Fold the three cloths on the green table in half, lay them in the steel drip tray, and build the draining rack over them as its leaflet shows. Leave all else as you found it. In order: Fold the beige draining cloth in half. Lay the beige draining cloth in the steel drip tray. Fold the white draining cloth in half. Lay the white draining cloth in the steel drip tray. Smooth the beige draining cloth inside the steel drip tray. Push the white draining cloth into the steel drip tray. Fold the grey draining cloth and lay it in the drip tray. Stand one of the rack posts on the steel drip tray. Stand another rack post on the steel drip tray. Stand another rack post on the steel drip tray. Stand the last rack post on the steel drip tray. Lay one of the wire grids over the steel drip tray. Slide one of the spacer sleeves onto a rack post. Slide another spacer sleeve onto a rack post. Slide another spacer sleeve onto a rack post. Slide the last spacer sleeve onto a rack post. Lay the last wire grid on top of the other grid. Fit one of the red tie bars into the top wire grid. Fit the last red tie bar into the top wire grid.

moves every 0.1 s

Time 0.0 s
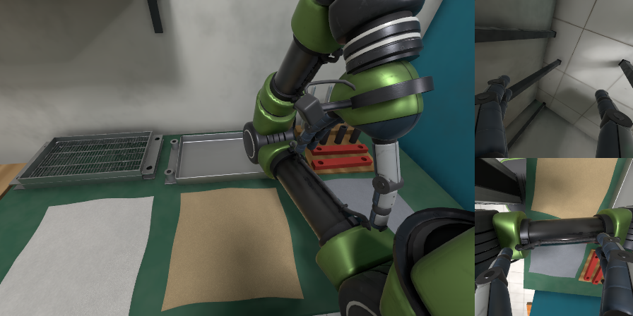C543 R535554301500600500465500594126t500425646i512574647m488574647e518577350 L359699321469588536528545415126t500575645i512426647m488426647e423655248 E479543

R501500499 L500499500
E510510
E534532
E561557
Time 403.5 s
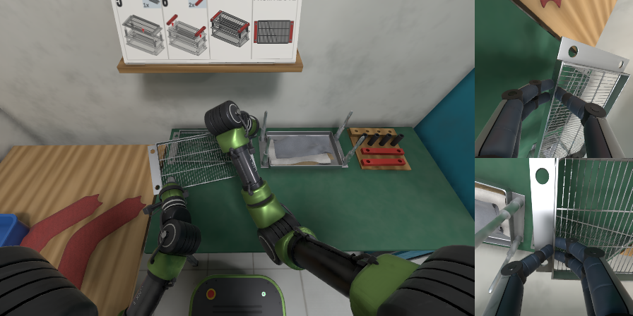C555 R502647373492595531407504464000t500492644i512508646m488505646e528643288 L449657331480576562469435570000t500506644i512492646m488488645e424648212 E500555

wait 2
R500497499 L501496499
R500491499e499492501 L501491499e500493501
R500482499e499483501 L501482499e500484501
R500473498e499476501 L501473499e501477501
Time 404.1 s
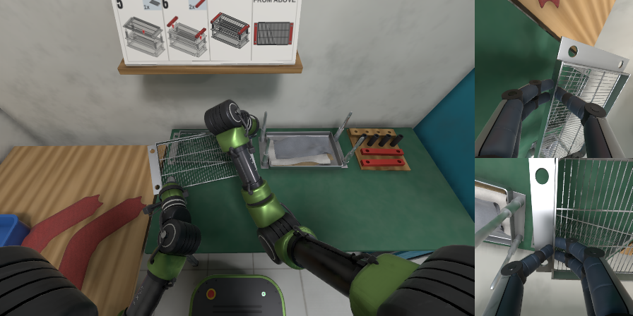C555 R505649369492595531407504465000t500492644i512508646m488505646e530646284 L452660327480576562469435570000t500506644i512492646m488489645e426652208 E500555

R501467498e498472502 L501467499e501475502
R501469498e499472502 L501468499e501475502
R501471499e499473501 L501470499e501475502
R501473499e500474501 L501472499e501475501
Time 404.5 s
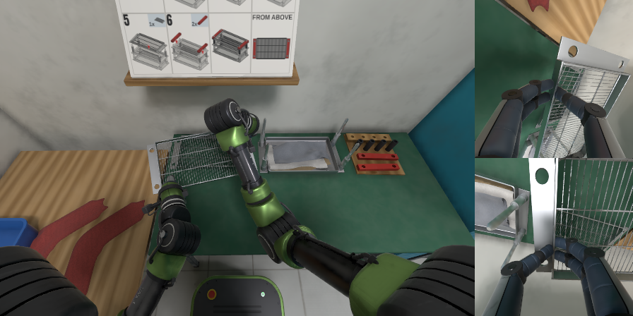C555 R507649369492595531407504464000t500492644i512508646m488505646e532646285 L453659327479576562469435569000t500506644i512492646m488489645e429652208 E500555

R500474499e500474500 L501473499e500475501
R500474498e500474500 L501474499e500474501
R501477498e501475498 L501477499e500473499
R501484498e502479497 L501483499e499476499
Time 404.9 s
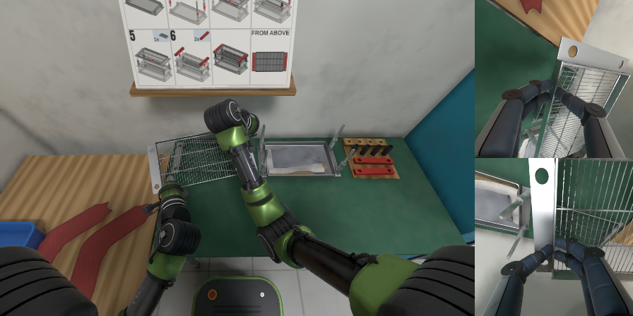C555 R503645368492595531407504464000t500492644i512508646m488505646e528642284 L450655326479576562469435569000t500506644i512492646m488489645e425648208 E500555

hold
hold
Lt500483491m500518492
hold
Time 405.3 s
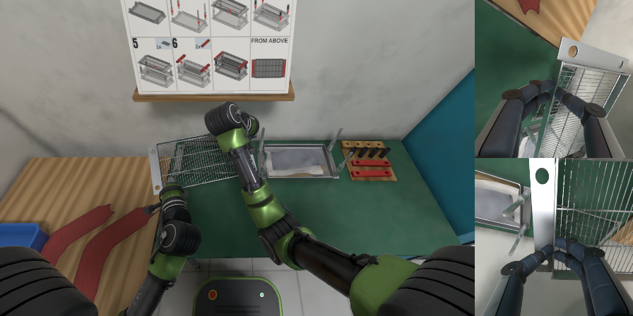C555 R503646372492595531407504464000t500492644i512508646m488505646e529642287 L449656329479576562469435569000t500506644i512492646m488489645e425647210 E500555

hold
R503498498 L503498499
R506498498 L507498499
R511499498t500520489i500478488 L511499499
R514499498 L514499499
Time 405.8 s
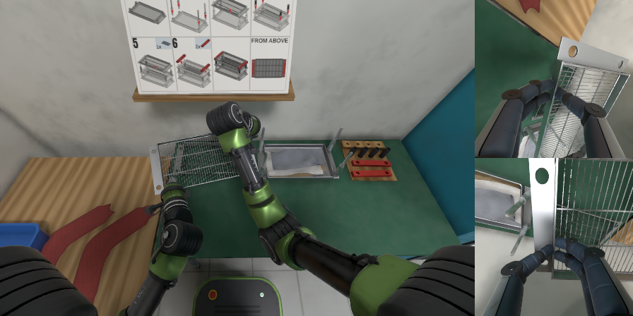C555 R504645372492595532407504464000t500492644i512508646m488505646e529642287 L451656329479576562469435569000t500506644i512492646m488489645e424648212 E500555

R518499498 L517499499
R520499498 L520498499
R523499497500501500500 L523498499
R526499497 L525498498
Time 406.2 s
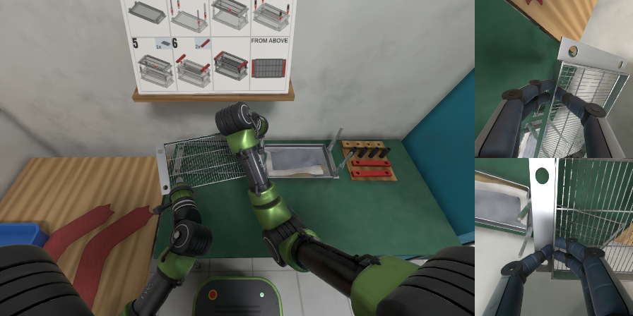C555 R510646371492595531407504464000t500492644i512508646m488505646e532643286 L457656329479576562469435569000t500506644i512492646m488489645e423649217 E500555

R529499497 L528498499500501500500
R531499497 L530499499
R533499497500501499500 L532499499
R535499497 L534499499500501500500
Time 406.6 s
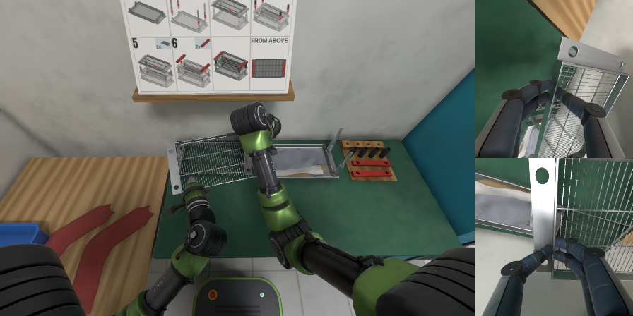C555 R520645371492595531406504465000t500492644i512508646m488505646e537645284 L466656329480576562470435570000t500506644i512492646m488489645e424652225 E500555

R536499497 L535498499
R538499497499501500500 L537498500500501499500
R540499497 L538498500500502499500
R541499496499502500500 L539498500
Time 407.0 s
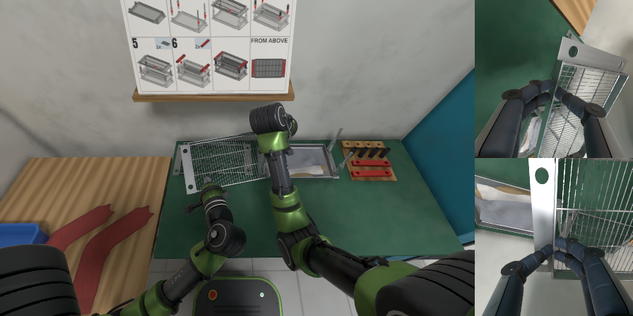C555 R531645370493595531406504466000t500492644i512508646m488505646e542647283 L477656329481576562470435570000t500506644i512492646m488489645e430654233 E500555

R542499496 L540498500500502500500
R543499496500502499500 L541498500500502500500
R544499497500502499500 L542498500
R546499497499502499500 L543498501500502499500
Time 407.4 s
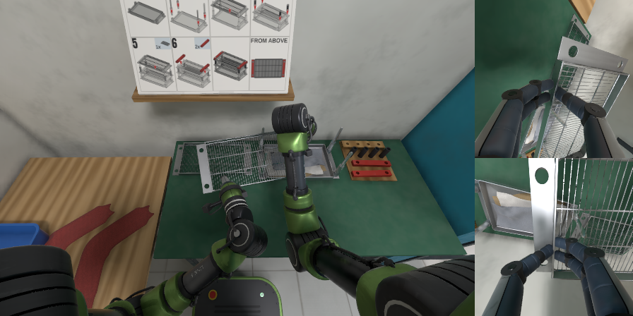C555 R545646370494595530405504468000t500492644i512508646m488505646e547648282 L490655330482577562472436571000t500506644i512492646m488489645e438656241 E500555

R547500498499502499500 L545498502499502499500
R549499499498502499500 L546497504498503499500
R550499500498503499500 L547497505498503500500
R551499501498503499500 L547497506498503499500
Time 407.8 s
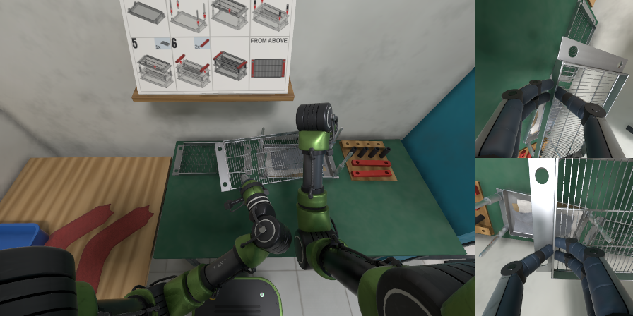C555 R562646369495596529405504470000t500492645i512508646m488505646e553648282 L505655331484578561474437573000t500507644i512492646m488489645e450656247 E500555

R550500502498503499500 L547497508498503499500
R549500503497503499500 L545496509498503499500
R545500504497503499500 L541496510497503499500
R541500505497503499500 L538496511497503499500
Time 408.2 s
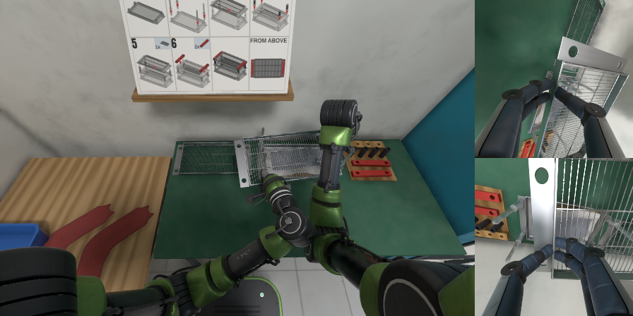C555 R581646371496597525403503474000t500492645i512508646m488505646e558647285 L523655334487580558476440576000t500507644i512492646m488489645e463653253 E500555

R536500506496503499500 L533496512497504499500
R532500507496503499500 L528495513497504499500
R526500509496503499500 L523495514496503499500
R522501510496503499500 L519496516496503499500
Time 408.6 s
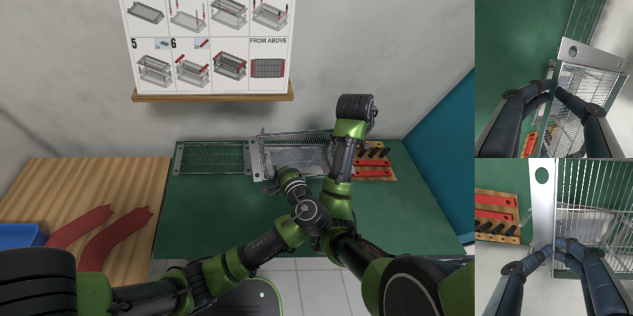C555 R592647373498598521402502478000t500492645i512508646m488505646e563644289 L533654339489583555479444580000t500507644i512492646m488489645e471651258 E500555

R518502514495503499500 L516497519496503499500
R516503518494503499500 L514497523495503499500
R514504522494502499500 L512498526494503499500
R512505525493502499500 L510498529494503499500
